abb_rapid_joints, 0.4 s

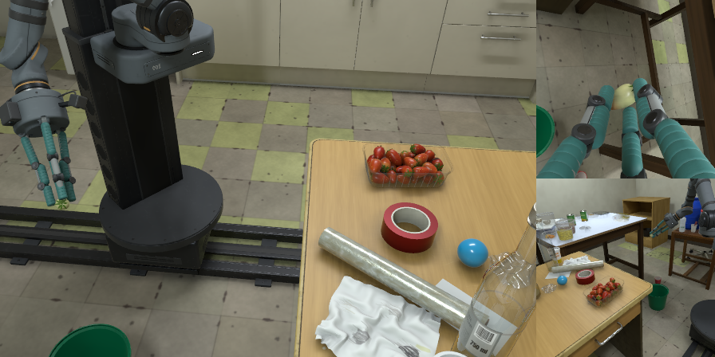R joints 5 85 38 118 -77 -55 124, 433 -418 793, 74 -25 -63, 65 0 76, 26. Torso joints 597. Base. Camera 1199 -597 1386, -57 53 -63, 68 73 0
MoveAbsJ [5.2,85.0,37.9,118.5,-77.4,-55.4,123.8], vmax, fine, tool0;
g_MoveTo 26.0;
Set_torso [596.5];
Set_base [0.0,0.0,0.0];

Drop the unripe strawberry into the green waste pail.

MoveAbsJ [5.3,81.5,57.0,106.6,-68.5,-53.7,119.9], vmax, fine, tool0;
g_MoveTo 20.6;
